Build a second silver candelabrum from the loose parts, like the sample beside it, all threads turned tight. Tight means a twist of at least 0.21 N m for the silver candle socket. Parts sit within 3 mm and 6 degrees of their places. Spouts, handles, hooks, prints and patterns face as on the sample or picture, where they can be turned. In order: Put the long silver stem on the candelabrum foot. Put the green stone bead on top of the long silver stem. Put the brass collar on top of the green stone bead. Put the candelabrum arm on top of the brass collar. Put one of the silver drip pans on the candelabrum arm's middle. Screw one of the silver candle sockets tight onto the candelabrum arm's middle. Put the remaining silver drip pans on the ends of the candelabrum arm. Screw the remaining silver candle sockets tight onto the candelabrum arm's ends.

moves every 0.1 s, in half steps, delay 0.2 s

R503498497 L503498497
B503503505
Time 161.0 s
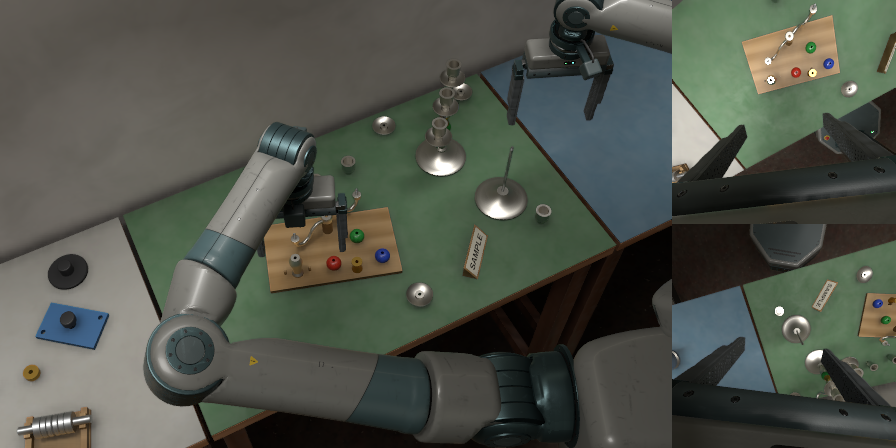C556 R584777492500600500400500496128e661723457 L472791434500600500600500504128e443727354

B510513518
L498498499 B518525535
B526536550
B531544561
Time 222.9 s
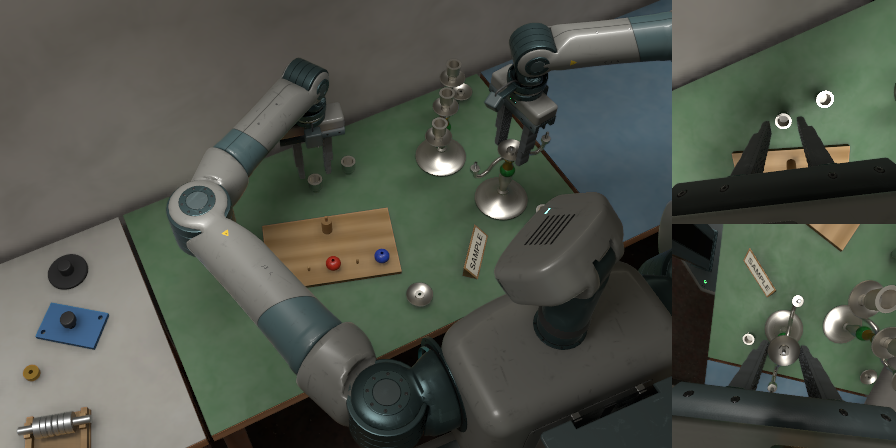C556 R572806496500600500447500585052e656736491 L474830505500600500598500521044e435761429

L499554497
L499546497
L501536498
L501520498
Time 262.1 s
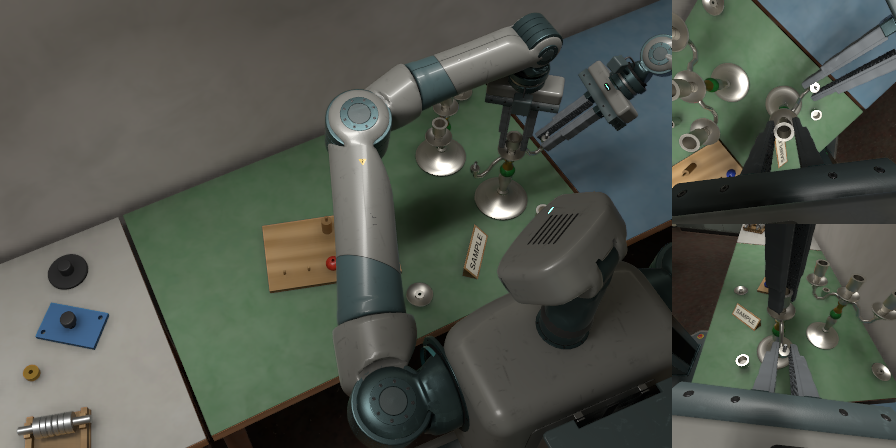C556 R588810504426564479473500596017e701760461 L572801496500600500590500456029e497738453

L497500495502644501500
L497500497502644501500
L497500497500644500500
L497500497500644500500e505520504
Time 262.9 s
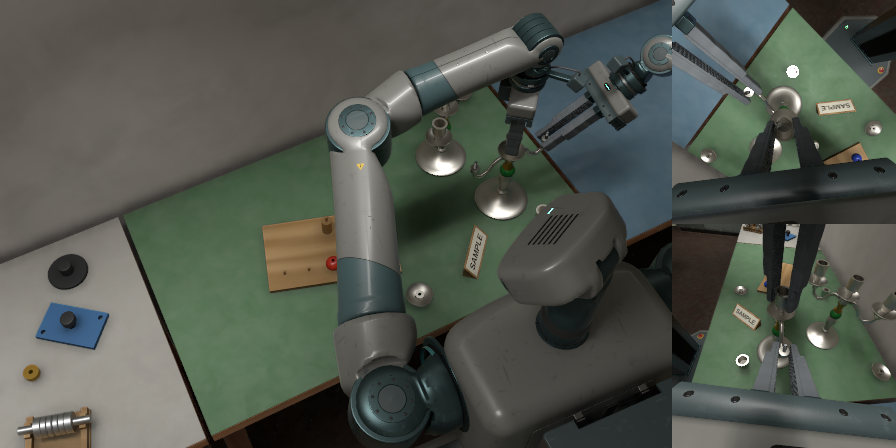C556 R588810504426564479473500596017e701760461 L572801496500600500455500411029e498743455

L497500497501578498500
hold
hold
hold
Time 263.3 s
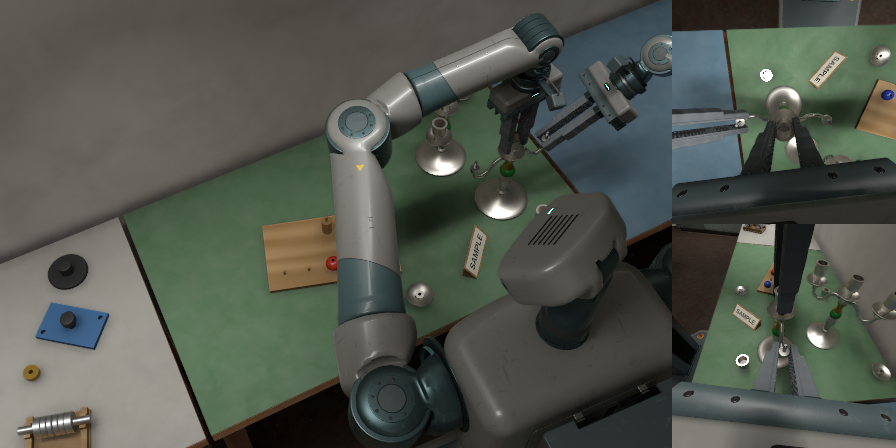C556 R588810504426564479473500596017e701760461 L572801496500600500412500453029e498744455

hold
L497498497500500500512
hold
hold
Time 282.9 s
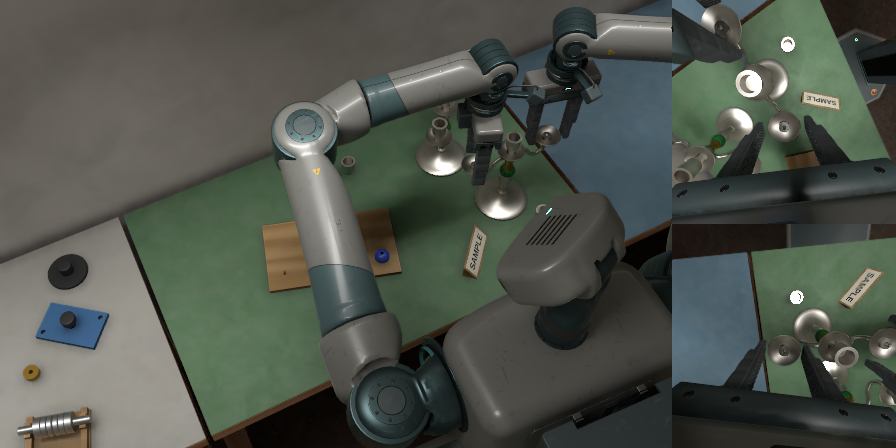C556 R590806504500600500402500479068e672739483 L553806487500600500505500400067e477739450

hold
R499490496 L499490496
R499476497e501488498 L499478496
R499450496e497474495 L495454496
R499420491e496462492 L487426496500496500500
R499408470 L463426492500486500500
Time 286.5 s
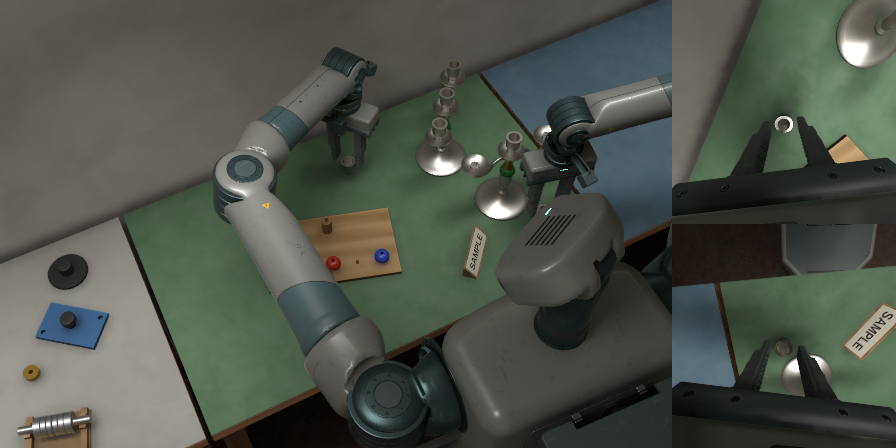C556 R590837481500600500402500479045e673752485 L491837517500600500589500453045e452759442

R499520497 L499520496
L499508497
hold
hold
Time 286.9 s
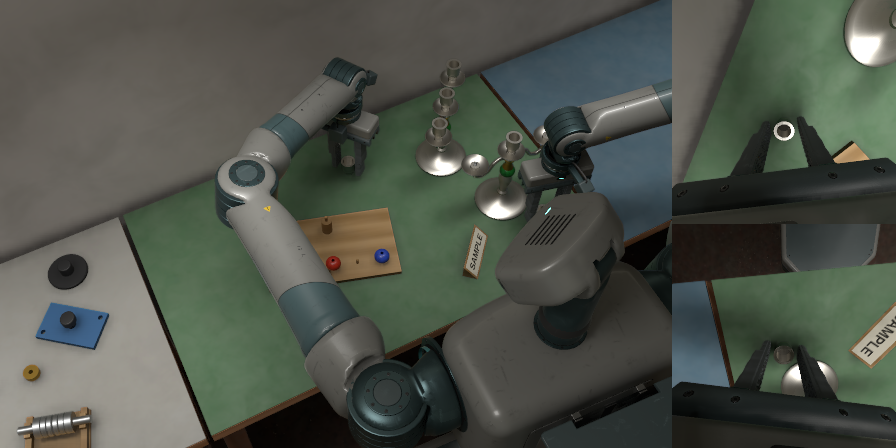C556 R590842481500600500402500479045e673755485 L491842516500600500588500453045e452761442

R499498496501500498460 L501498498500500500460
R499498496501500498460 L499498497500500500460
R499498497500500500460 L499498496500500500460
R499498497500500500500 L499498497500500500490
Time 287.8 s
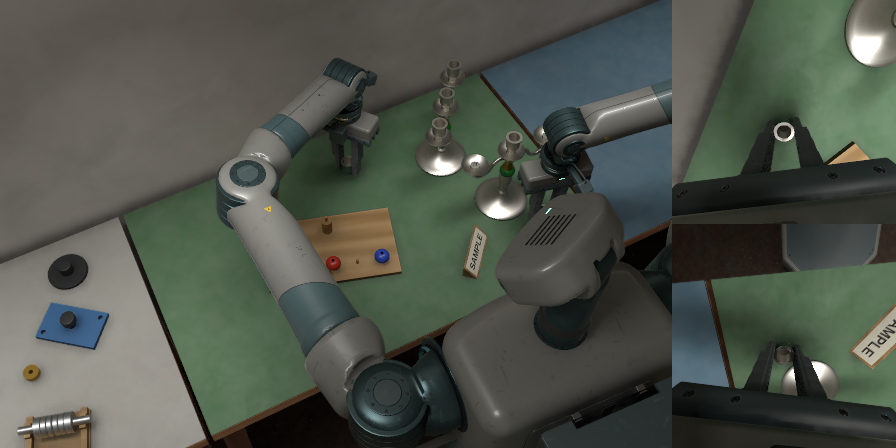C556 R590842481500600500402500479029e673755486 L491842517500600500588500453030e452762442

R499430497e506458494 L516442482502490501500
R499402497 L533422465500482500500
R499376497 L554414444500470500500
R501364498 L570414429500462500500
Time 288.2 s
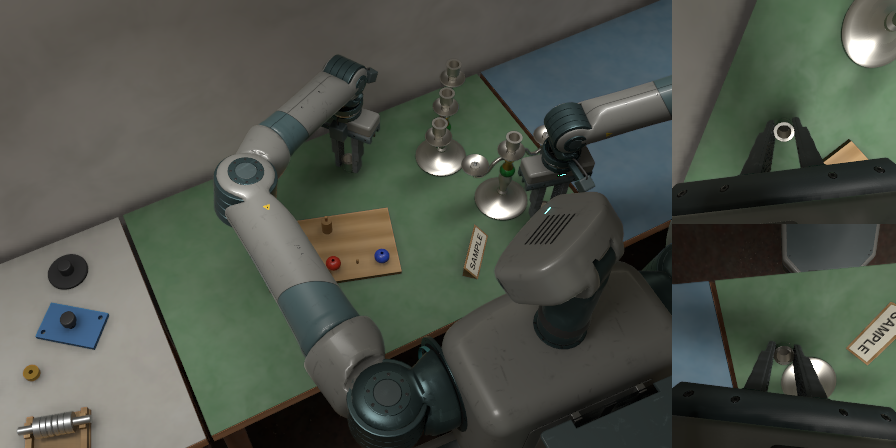C556 R590836481500600500402500479029e674750484 L492837515500600500590500456030e451756441

R500358500e503432484 L580418419498458499500
R500358506e501432484 L582420418498456499500
R499362523500504500500e494436485 L586420421498454499500
R498370544500508500500e493448489 L591420425498452499500
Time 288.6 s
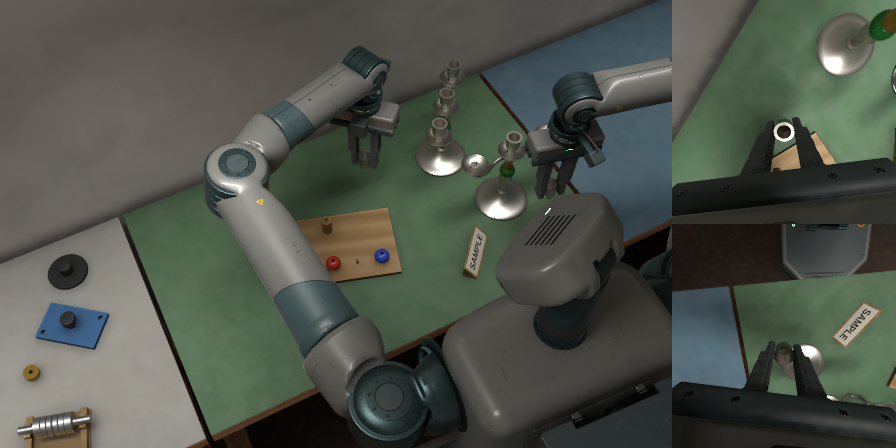C556 R590815482500600500402500479029e675739482 L504824505499600501597501475030e449747439

R497390573500514500500e487458496 L596420435498452499500
R495414595500520500500 L599420443498452499500
R495450610500522500500 L606420455498452499500e562438517
R495482610501522498500 L608420467501452498500e573438520
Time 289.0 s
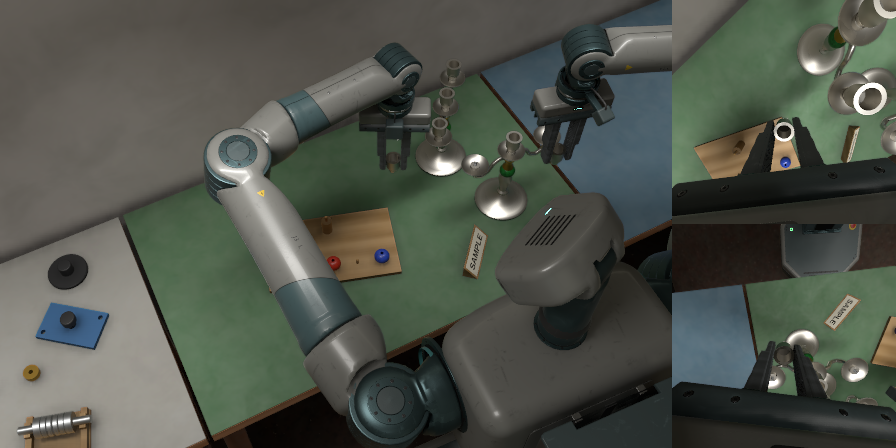C556 R590795490500600500401500484029e674732480 L518811494499600500600501501030e454737440

R498512582503516499500 L612422481501452498500e585440522
R498528550 L613426491501452498500e595446524
R499526521 L608440500500454500500
L597458507500456500500
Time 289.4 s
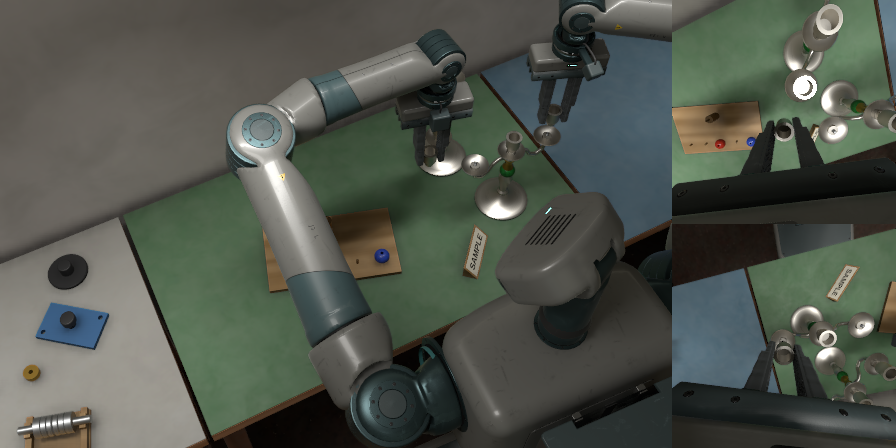C556 R590792506500600499400500495029e671732482 L536799489500600500596500527030e466727443

R498504499 L568486506500464500500
L539512504501472498500
L515518501
hold
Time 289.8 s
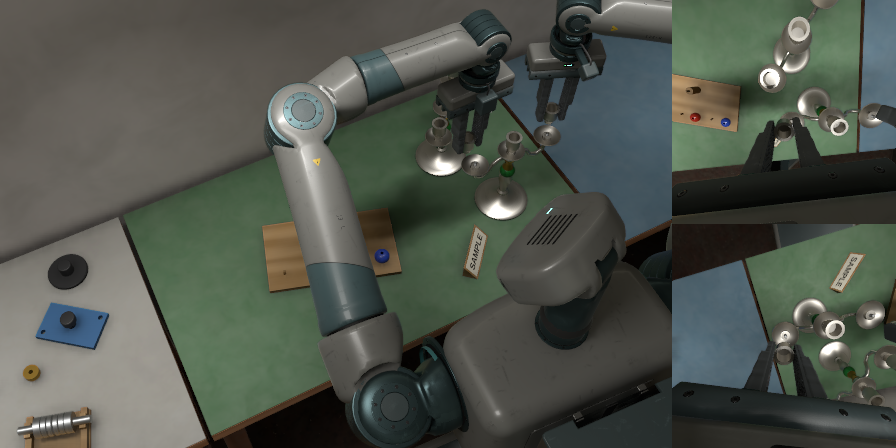C556 R590795508500600500400500495029e671733483 L550793490499600499587501549030e478723446

hold
hold
hold
hold
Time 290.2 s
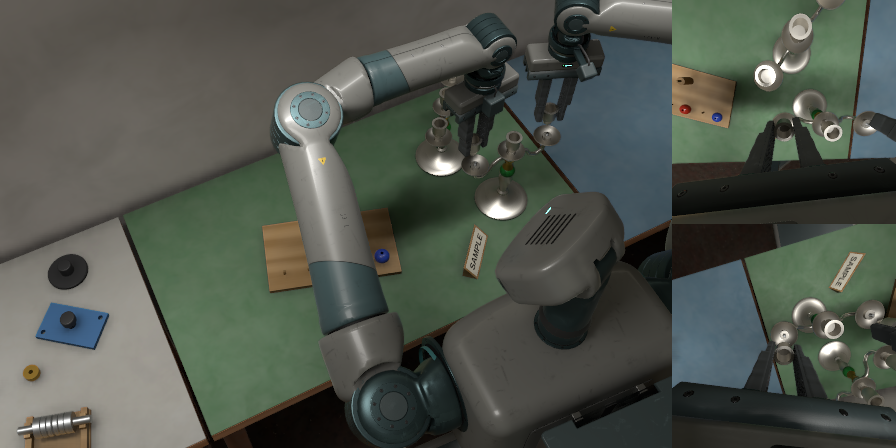C556 R590795508500600500400500495029e671733483 L551795490500600500585500553030e479724446

R500502487 L501502490
R501504479 L506504483
R502508475 L509508480
R501510479 L509510480
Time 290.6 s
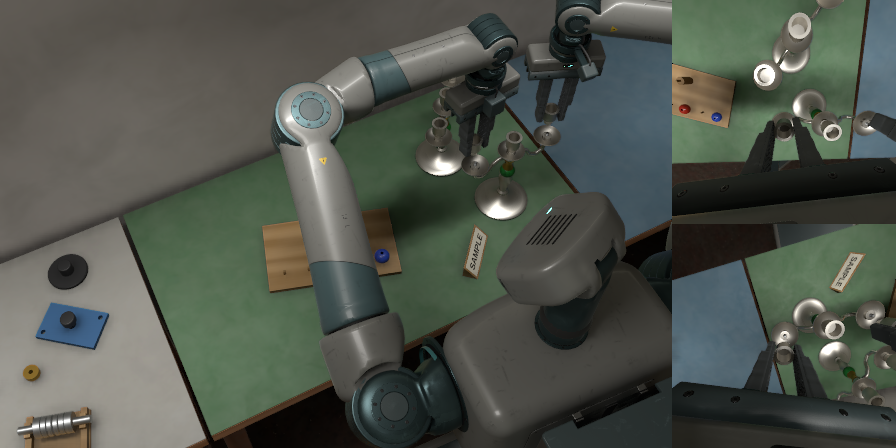C556 R590795507500600500400500495029e671733482 L552795490500600500585500553030e479724446

R501512485 L505512485
R499512491 L501512492
R499512496 L499512496
R499510496 L499510497
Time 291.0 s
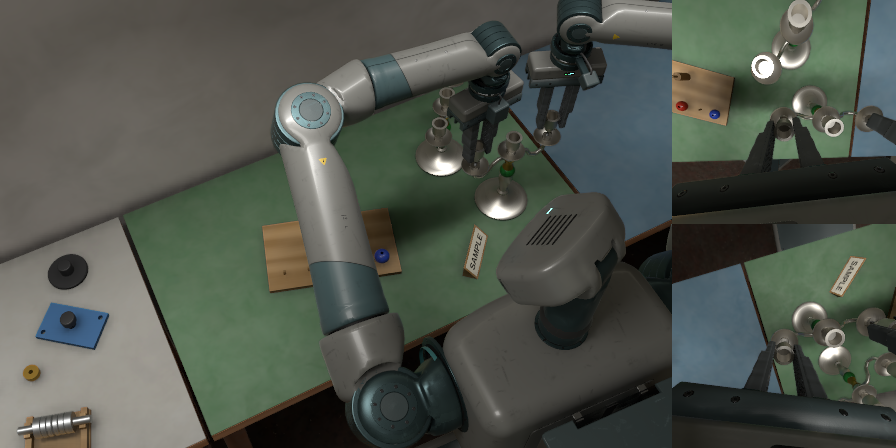C556 R590797504500600500400500495029e672734482 L553797487500600500585500553030e479725446

R499508496 L499510497
R499506496 L499508496
R499504497
hold
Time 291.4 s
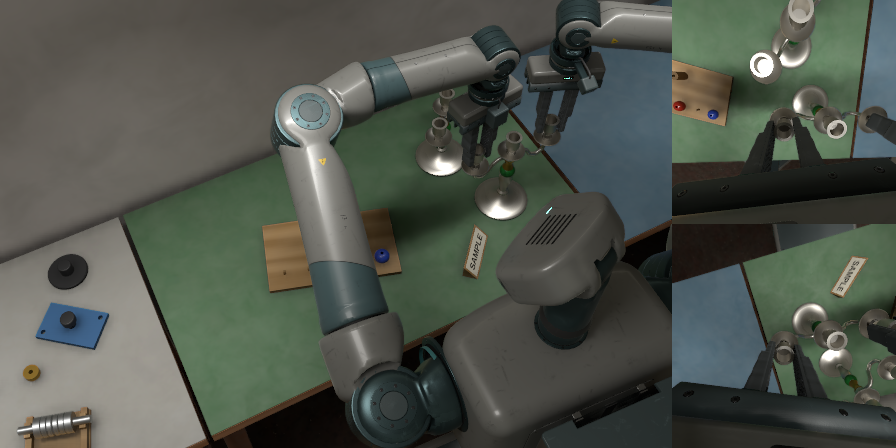C556 R590799504500600500400500495029e672735482 L553800487500600500585500553030e478726447

hold
R499500497500546500500 L499502497500542500500e501512504
R499500497500590500500 L499502497500586500500
R499500497500624500500e496486499 L499502497500622500500
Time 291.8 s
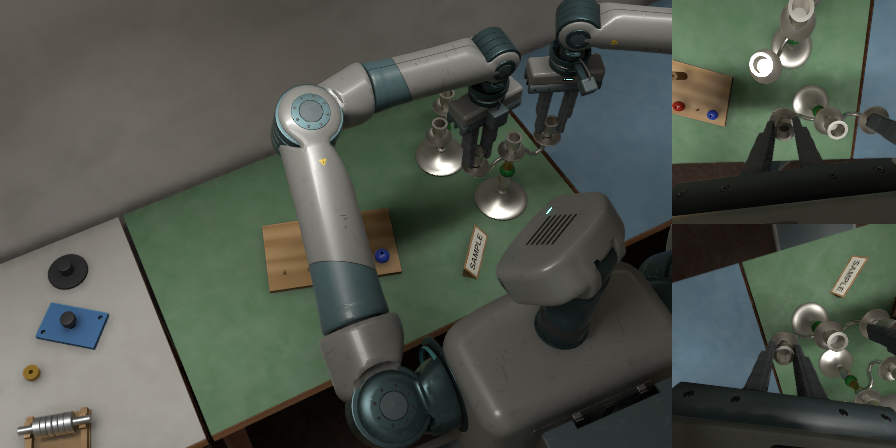C556 R590800504500600500400500496029e672735482 L553800487500600500585500553030e479727447

R499500497500636500500 L499502497500638500500
R499500497500640500500 L499502497500642500500e497534509
R499500497500642500500e497484497 L499502497500644500500
R499500497500642500500 L499502497500644500500
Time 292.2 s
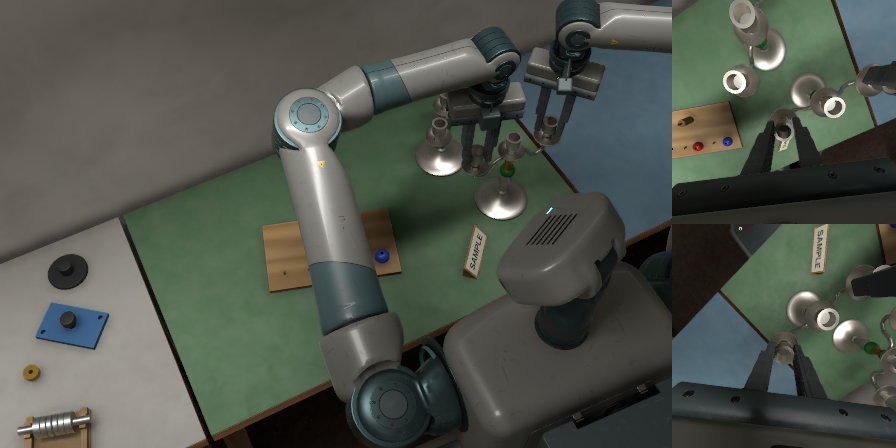C556 R590800504500600500418500558029e672733482 L553800487500600500600500492030e478731448

R499500497500644500500 L499502497500644500500
R499500497500644500500e497484497 L499502497500644500500e497532508
R499500497500644500500 L499502497500644500500
R499500497500642500500 L499502497500644500500
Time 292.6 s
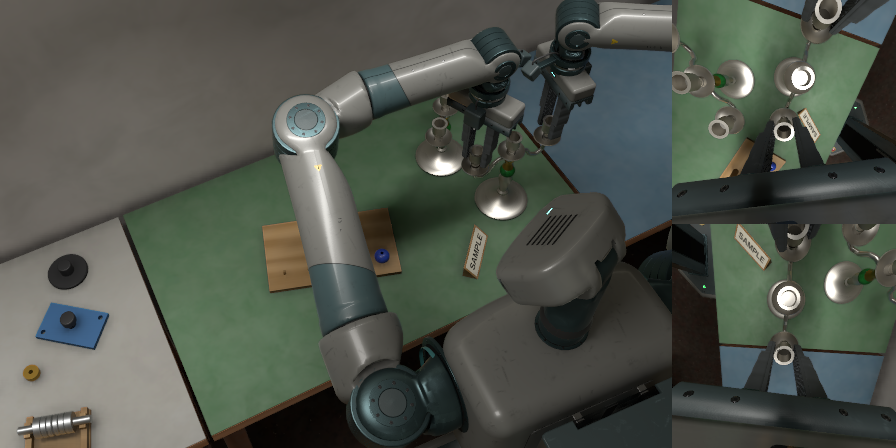C556 R590800504500600500483500599029e672731481 L553800487500600500564500423030e477736449

R499500497500642500500e495482496 L499502497500644500500e500526506
R499500497500642500500 L499502497500644500500
R499500497500644500500 L499502497500644500500
R499500497500644500500e496480494 L499502497500646500500
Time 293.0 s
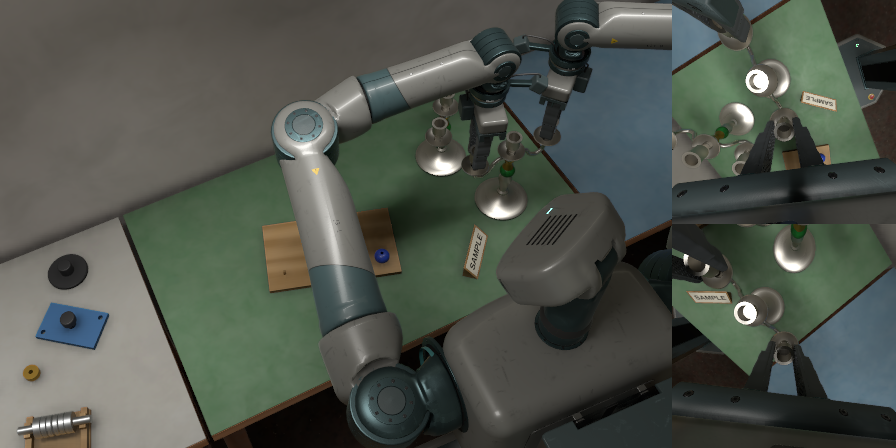C556 R590800504500600500558500581029e671728480 L553800487500600500491500400030e477739450

R499500497500644500500 L499502497500646500500e503524505
R499500497500642500500 L499502497500644500500
R499500497500642500500 L499502497500644500500
R499500497500642500500e493480496 L499502497500644500500e503518503
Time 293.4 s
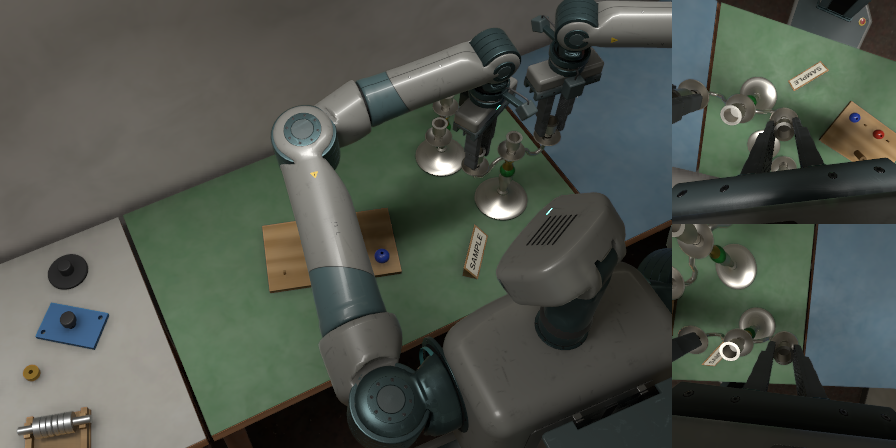C556 R590800504500600500599500515029e671724479 L553800487500600500422500437030e477743451

R499500497500644500500 L499502497500644500500
R499500497500644500500 L499502497500644500500
R499500497500636500500e491478495 L499502497500638500500
R501500498500600500500 L499502497500600500500
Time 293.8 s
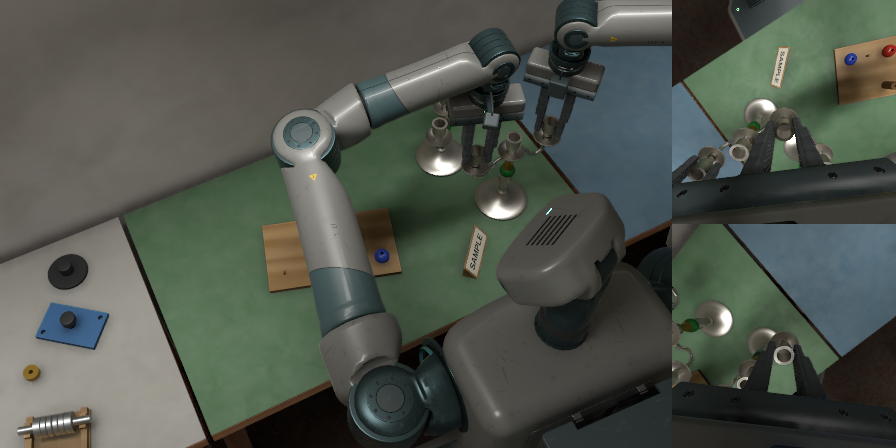C556 R590800504500600500580500440029e670721478 L553800487500600500401500511030e477746451

L499502497500558500500
hold
hold
hold
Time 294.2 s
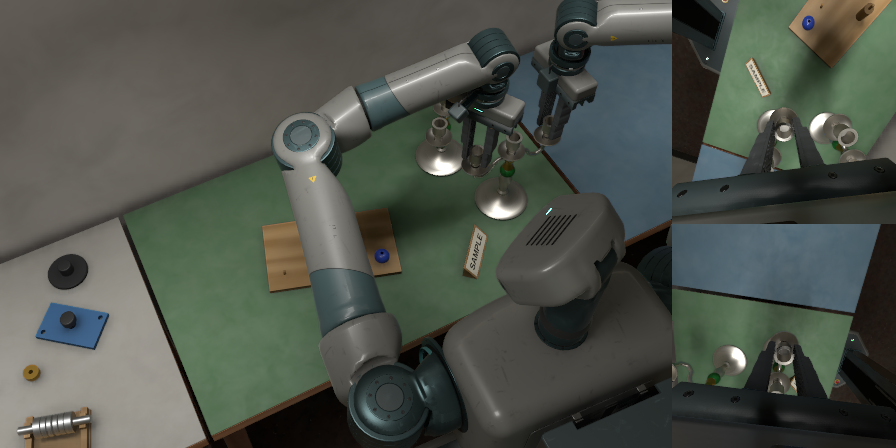C556 R590800504500600500540500408029e670719477 L553800487500600500419500559030e477747452

hold
R499500497500500500512 L499502497500500500512
hold
hold
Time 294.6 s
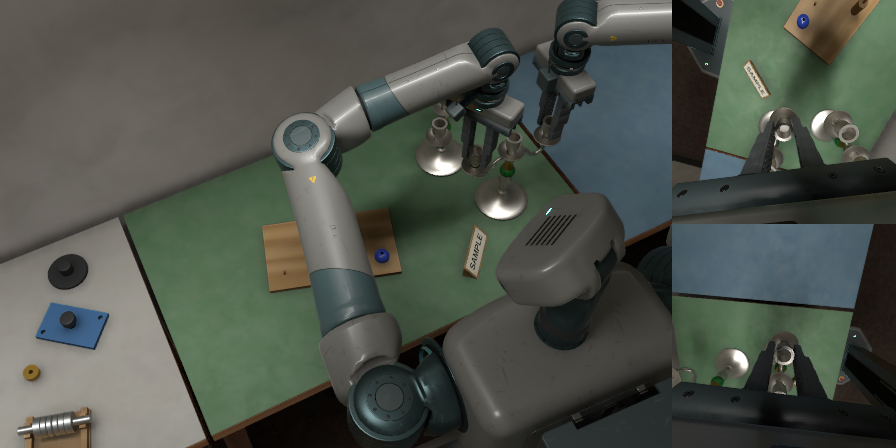C556 R590800504500600500538500407029e670718477 L553800487500600500421500561034e477747452

R499498497
R499496497502474501500 L497496497500476500500
R499496497502432501500 L499496497500432500500e501488498
R499498497500390500500 L499498497500392500500
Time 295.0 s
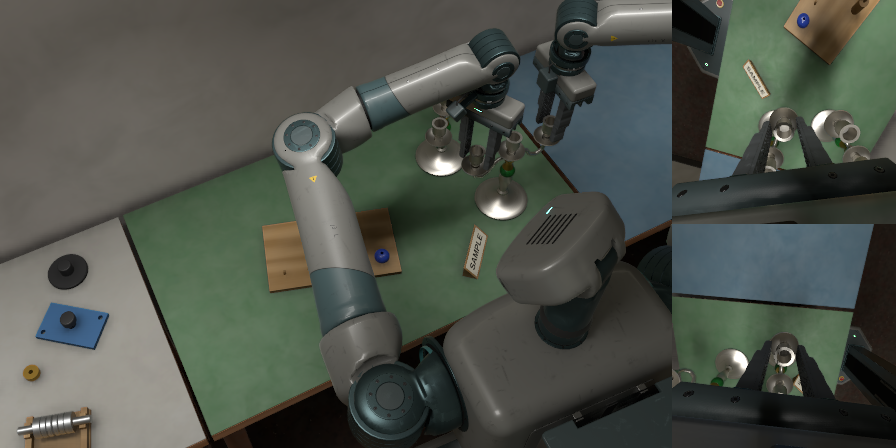C556 R590800504500600499538500408041e670719477 L553801487500600500420500560042e477747452

R499500496500366500500e501524511 L499498497500368500500
R499498497500358500500 L499498497500358500500
R499498497500354500500 L499498497500354500500
R499498497500354500500e501522509 L499498496500352500500
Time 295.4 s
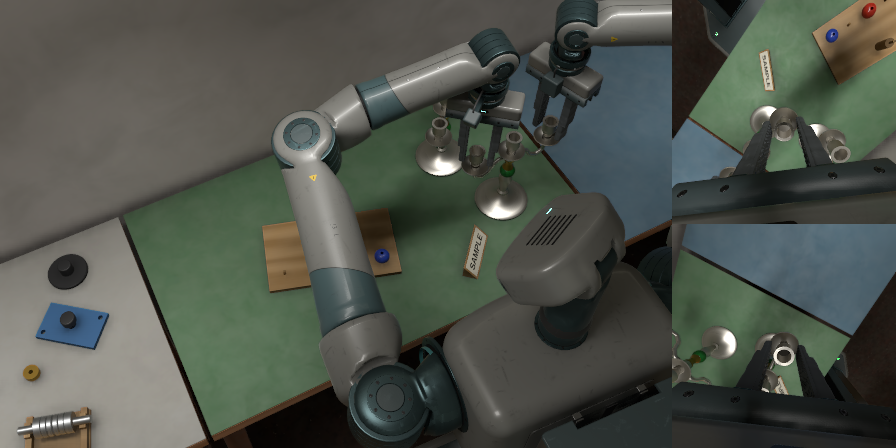C556 R590800504500600500582500443041e670722479 L553800487500600500400500508042e477745451

R499498497502352501500 L499498497500352500500
R499498497502352501500 L499498497500352500500e501478496
R499498496500352500500 L499498497500352500500
R499498496500352500500e499518508 L499498496500352500500
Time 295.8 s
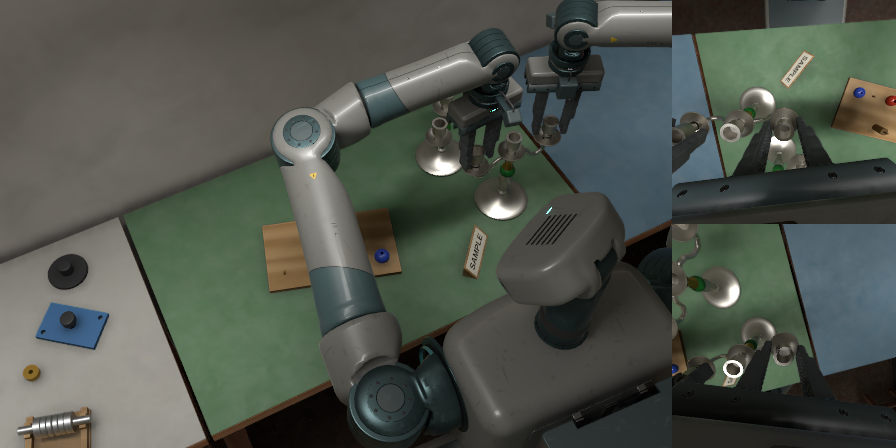C556 R590800504500600500598500521041e671726480 L553800487500600500426500433042e477742451

R499498497500352500500 L499498497500352500500
R499498497500352500500 L499498497500352500500
R499498497500352500500e500520506 L499498496500352500500e505478497
R499498497500354500500 L499498496500354500500
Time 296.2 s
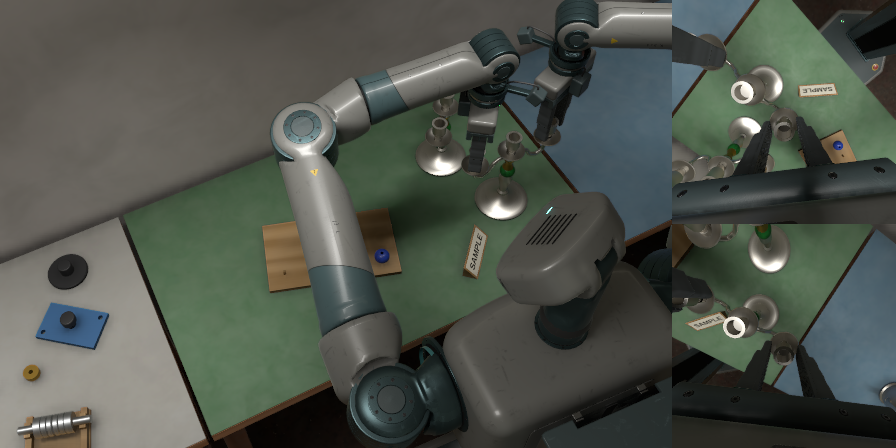C556 R590800504500600500551500586041e672729481 L553800487500600500499500400042e477739450

R499498497500354500500 L499498497500354500500
R499498496500352500500e500516506 L499498497500354500500e504474493
R499498496500352500500 L499498497500352500500
R499496497500352500500 L499498497500352500500
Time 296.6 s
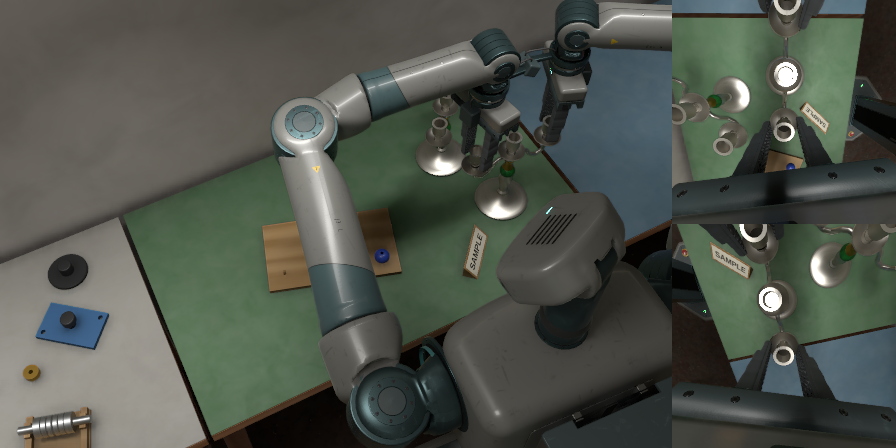C556 R590800504500600500473500596041e672732482 L553800487500600500572500430042e477735449

R499498497500352500500e498516506 L499498496500352500500e506472494
R499498497500378500500 L499498497500376500500
R499498497500420500500 L499498497500420500500
hold
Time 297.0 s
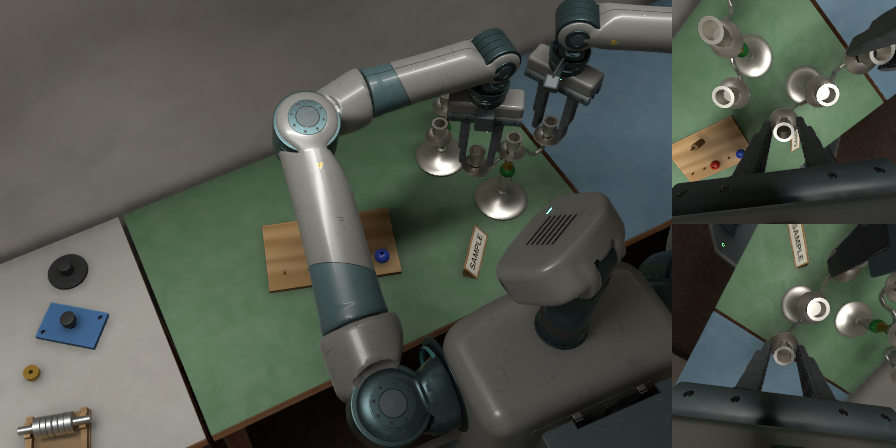C556 R590800504500600500411500546041e672734482 L553800487499600500600501505042e478729448

hold
hold
hold
R499498497500500500460 L499498496501500498460
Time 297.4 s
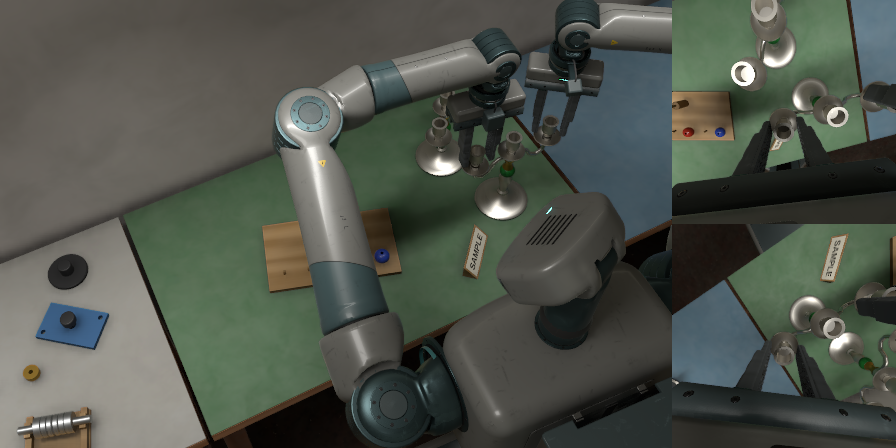C556 R590800504500600500403500522041e672735482 L553800487499600500596501529042e478729448

hold
hold
hold
R499498497502524501500 L499498497500524500500
